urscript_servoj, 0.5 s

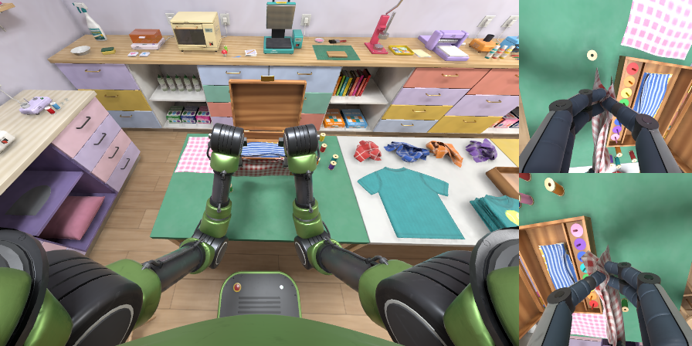R joints -18 19 129 -16 -101 -168, 536 -109 994, 14 0 -99, -99 6 -14, 0, tips 0 -7 144, 12 7 146, -12 8 146. L joints -22 20 127 -17 -101 -167, 538 82 994, 14 0 -99, 99 3 14, 0, tips 0 3 145, 12 -8 146, -12 -7 147. Torso joints 538. Base. Head 0 55. Camera 105 0 1533, 57 0 -82, 0 -100 0
servoj([-0.3173, 0.3279, 2.2529, -0.2752, -1.7677, -2.9356]) # right
rq_move(255) # right
set_thumb([0.000, -0.007, 0.144]) # right
set_index([0.012, 0.007, 0.146]) # right
set_middle([-0.012, 0.008, 0.146]) # right
servoj([-0.3760, 0.3473, 2.2181, -0.2984, -1.7583, -2.9178]) # left
rq_move(255) # left
set_thumb([0.000, 0.003, 0.145]) # left
set_index([0.012, -0.008, 0.146]) # left
set_middle([-0.012, -0.007, 0.147]) # left
set_torso([0.538])
set_base([0.000, 0.000, 0.0000])
set_head([-0.0017, 0.9615])

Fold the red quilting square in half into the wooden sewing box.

servoj([-0.2716, 0.4287, 2.0681, -0.2467, -1.6608, -2.9348]) # right
set_thumb([0.000, 0.024, 0.123]) # right
set_index([0.012, -0.018, 0.131]) # right
set_middle([-0.012, -0.019, 0.131]) # right
servoj([-0.3303, 0.4515, 2.0270, -0.2643, -1.6552, -2.9198]) # left
set_thumb([0.000, -0.028, 0.122]) # left
set_index([0.012, 0.018, 0.131]) # left
set_middle([-0.012, 0.020, 0.132]) # left
set_base([0.000, 0.000, -0.0002])
set_head([-0.0025, 0.9602])
